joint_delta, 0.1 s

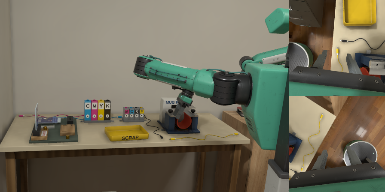R joints 117 8 -110 101 -77 77 -60, 525 40 265, 18 -12 -98, -53 -85 0, 55. L joints 100 57 -112 107 80 -95 151, 540 400 152, -8 37 -93, 98 20 -1, 55. Torso joints 649. Base. Camera -1170 514 637, 97 4 -22, 6 -100 6

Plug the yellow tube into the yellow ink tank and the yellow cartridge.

R465475456440469479524492 L480486495484490512520491
